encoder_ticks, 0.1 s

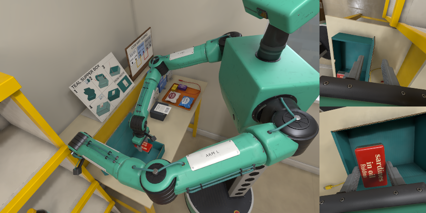R joints 68 20 -97 87 69 -74 101, 565 -38 1012, 1 1 -100, 50 87 1, 58. L joints 82 15 -95 51 96 -78 -85, 755 108 1134, -6 -12 -99, 87 -49 0, 40. Torso joints 914. Base. Camera 446 530 1931, 0 -69 -73, -100 7 -6
2819,2276,942,3035,2829,1205,3195,58,2975,2216,966,2626,3135,1161,1086,40,914,0,0,2048

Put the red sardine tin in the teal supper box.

2824,2188,953,2912,2853,1205,3150,49,2976,2217,966,2628,3136,1161,1086,40,913,0,0,2048
